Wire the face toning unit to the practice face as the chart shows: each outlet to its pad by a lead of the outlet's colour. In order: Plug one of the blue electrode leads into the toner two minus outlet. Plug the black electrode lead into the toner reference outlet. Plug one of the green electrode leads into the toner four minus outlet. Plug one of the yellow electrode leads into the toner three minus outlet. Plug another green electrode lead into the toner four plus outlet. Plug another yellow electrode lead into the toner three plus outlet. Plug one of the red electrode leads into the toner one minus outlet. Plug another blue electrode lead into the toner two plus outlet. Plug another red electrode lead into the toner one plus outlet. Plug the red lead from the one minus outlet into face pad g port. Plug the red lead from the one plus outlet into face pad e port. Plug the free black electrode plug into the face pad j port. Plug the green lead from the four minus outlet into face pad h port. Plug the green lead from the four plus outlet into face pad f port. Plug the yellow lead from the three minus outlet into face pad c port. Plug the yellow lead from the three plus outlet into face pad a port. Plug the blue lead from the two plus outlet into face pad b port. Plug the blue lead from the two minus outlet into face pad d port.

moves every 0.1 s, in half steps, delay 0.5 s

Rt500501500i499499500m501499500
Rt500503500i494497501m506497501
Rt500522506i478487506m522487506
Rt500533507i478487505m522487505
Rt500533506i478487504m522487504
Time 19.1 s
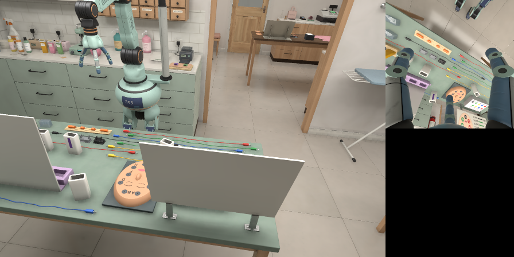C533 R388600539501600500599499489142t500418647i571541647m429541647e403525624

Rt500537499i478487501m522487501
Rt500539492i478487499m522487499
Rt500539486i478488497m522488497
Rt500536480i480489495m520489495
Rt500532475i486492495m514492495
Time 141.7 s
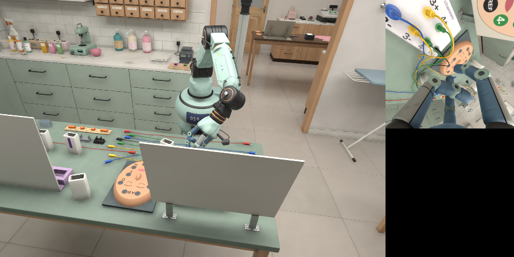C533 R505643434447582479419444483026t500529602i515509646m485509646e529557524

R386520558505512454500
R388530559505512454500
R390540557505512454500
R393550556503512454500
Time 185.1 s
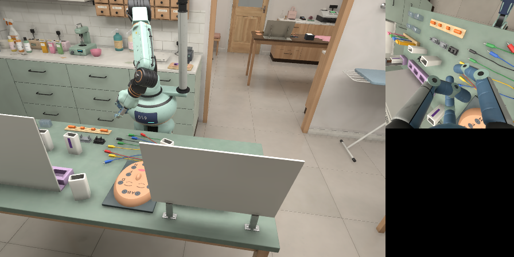C533 R420639494439577519573564477026t500528603i515509647m485509646e444535547

hold
hold
R496496491
R489498482498500498500
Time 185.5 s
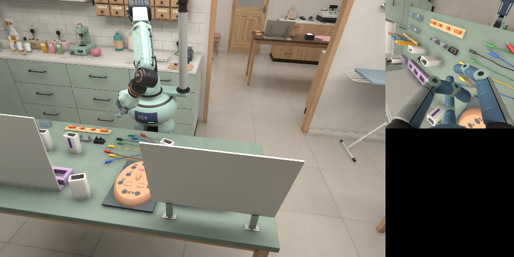C533 R420639494439577519573564477026t500528602i515509647m485509646e444535547

R484528470498500491500
R479564461497500487500
R475590454495500483500
R475600454492500478500
R477604463492500478500
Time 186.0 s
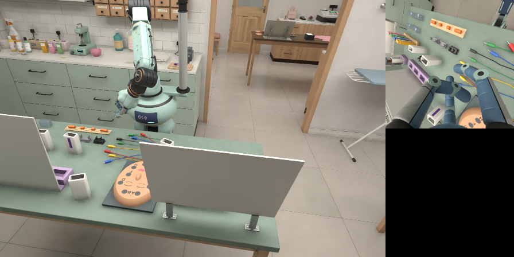C533 R419639492439577519573564477025t500528603i515509647m485509646e444535547

R482598470492498480500
R489576482493498484500
R494554491496500491500
R498534498
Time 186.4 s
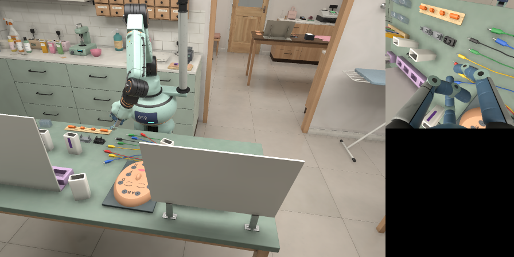C533 R415654484448583517580555475026t500528602i515509647m485509646e442541538

R500522500
R500514500
R500510500
hold
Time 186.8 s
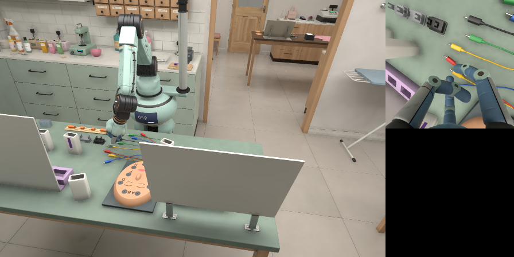C533 R412673478459590514586544473026t500528603i515509647m485509646e437550528

hold
hold
Ri503502500m497502501
hold
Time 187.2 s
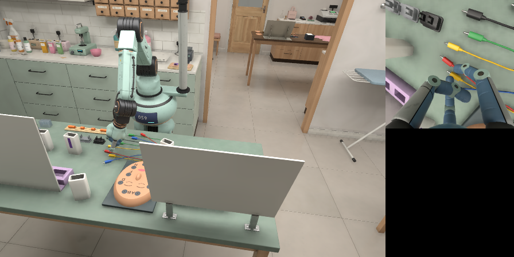C533 R412677478459590513586543473025t500528603i515509647m485509646e437553525

hold
hold
Rm499500500
hold
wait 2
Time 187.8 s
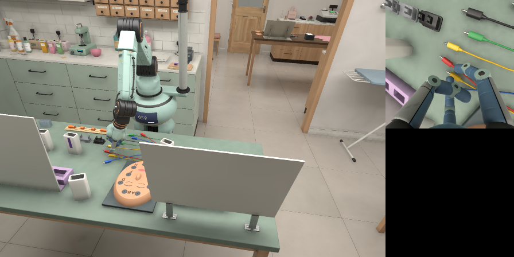C533 R412677478459590513586543473028t500528602i517510647m483510647e437553525

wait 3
R476506507
R454514513500500498500
R461524512
R478528506
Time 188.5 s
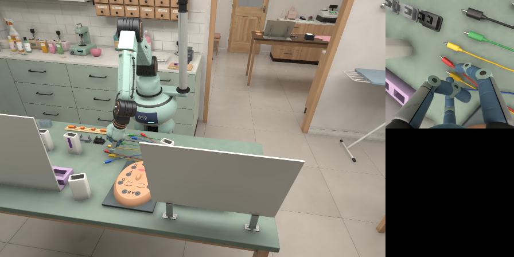C533 R412677478459590513586543473030t500528602i518511647m482510647e437553525

R493526503
R500518500
R500510500
Rm500501500
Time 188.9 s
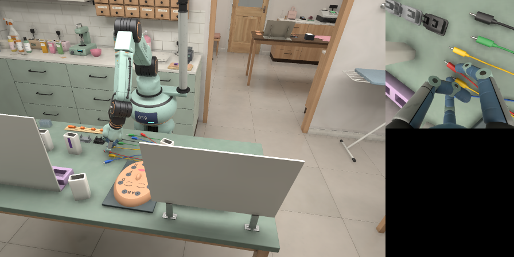C533 R406680480460591513586542473030t500528603i518511647m482510647e434554525

Ri501501500m500502500
Rm499503501
Ri492496501m509497501
Ri489494499m512495499
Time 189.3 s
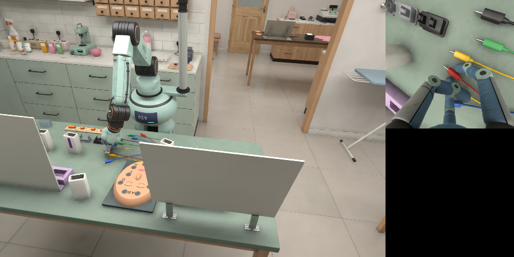C533 R404684480460591513587542473030t500528603i518510646m482509647e433556522

hold
Ri493497498
Ri493499498m506500498
hold
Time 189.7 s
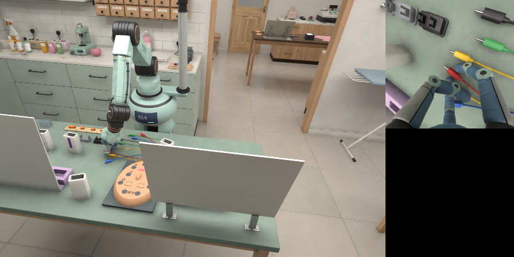C533 R404684480460591513587542473030t500528602i518510646m482510646e433556522

hold
hold
hold
hold
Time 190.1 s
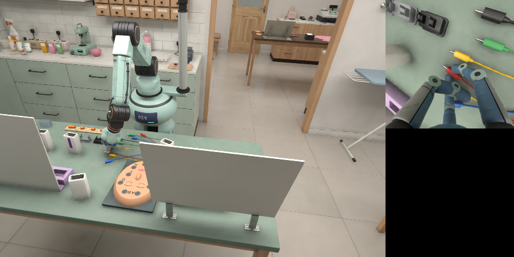C533 R404685480460591513587542473020t500528603i512505647m489505647e433557522

R500496500
R500492500
R501494506
R502498513500502500500
R503498515500504500500
R503500515
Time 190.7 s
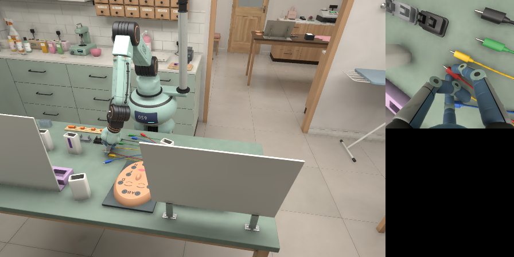C533 R404685480460591513587542473020t500528603i512505648m489506647e433557522

R503504515500502500500
R502506513500504500500
R500504508
hold
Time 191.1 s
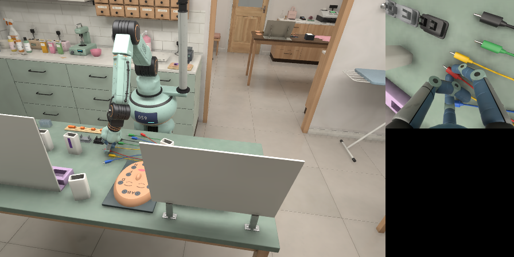C533 R404683481460591513586542472020t500528602i512506648m489506647e433555523

hold
hold
Ri506503500m491505500
Ri509505500m491505499
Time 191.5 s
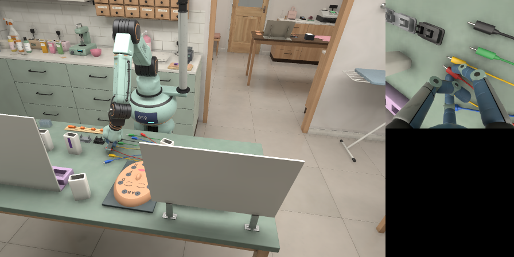C533 R405684484460591514586542470020t500528603i512505648m489506647e433555524

Ri510506500m491505499
Ri504502500m496502500
Ri498499501m501499501
Ri493496501m503498501
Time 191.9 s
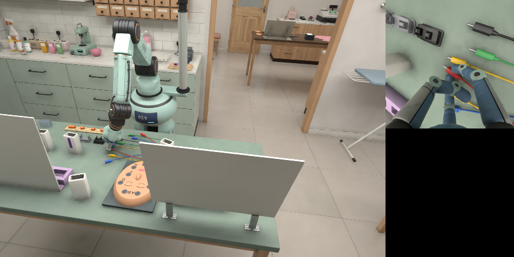C533 R405684485460591514585542470020t500528602i512506648m488506647e433555524

R500502500i491495501m506497501
Ri490495500m506497501
Ri493497499m505498500
Ri500500499
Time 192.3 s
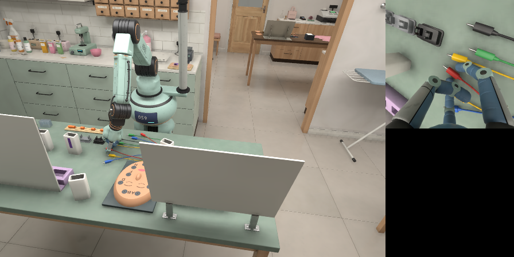C533 R405684485460591514585542470032t500528602i520510647m480511647e433555524

Ri506504499m501502499
Ri509506500m500504499
Ri508507499m498505498
Ri506504499m495505499
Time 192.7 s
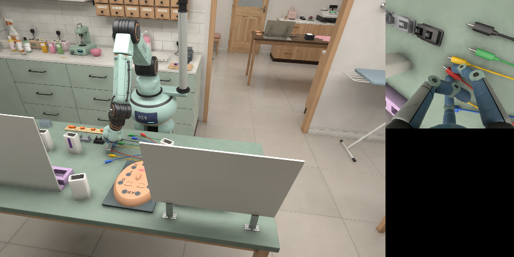C533 R405684485460591514586542470021t500528603i511505649m485507648e433555524

Ri504503500m495503500
Ri501500501m498499501
Ri496498503m499496503
Ri491494501m502493502
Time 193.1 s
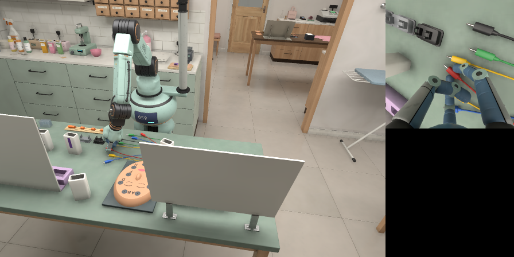C533 R405684485460591514585542470025t500528602i516507647m486509647e433555524

Ri491494501m504492502
R500498500i490495499m504495501
R502480498500500502500i498499499m501501499
R509460498501500504500i504503499m500506498
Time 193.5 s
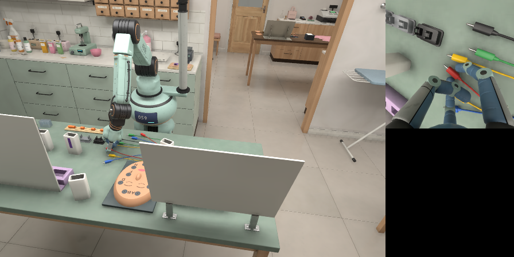C533 R405684485461591514586542470030t500528603i519510647m483511646e433555524

R529446488504504511500i509506500m495512499
R552444476508506520500i508507499m495513498
R576466467511508527500i505504499m498503499
R585494462511508527500i501501499m501497499
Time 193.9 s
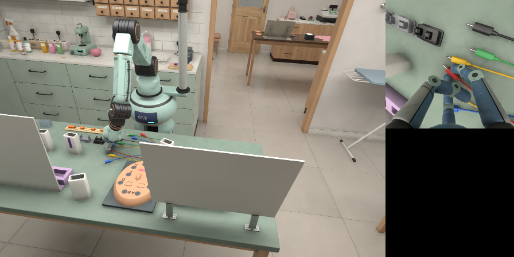C533 R405684485460591515585542470020t500528603i510504649m485504649e433554524

R563520472508506520500i499500500m502494500
R527536487505504513500
R505532497
R498522502
